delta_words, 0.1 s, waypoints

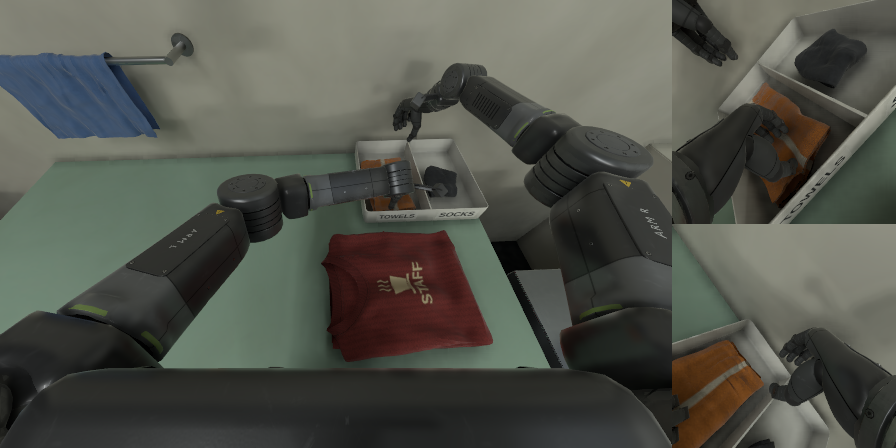R 214 432 631, -3 100 5, -47 -6 88, 45, tips 15 17 124, 21 77 126, 4 77 125, -13 78 122, -28 80 109. L 178 548 454, 2 100 4, -27 4 -96, 44, tips 14 -18 124, 21 -77 125, 4 -78 125, -13 -73 121, -28 -75 109. Base. Head 0 54. Camera 575, 0 84 55, 100 0 0

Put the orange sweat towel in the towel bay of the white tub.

R right 0 cw 1 close 1t500500500i500501500m500500500r500500500l500500500 L left 1 down 4 near 4 tipaway 0 open 7t501505501i500497501m500499501r500494500l500493500 B500500500 E496497
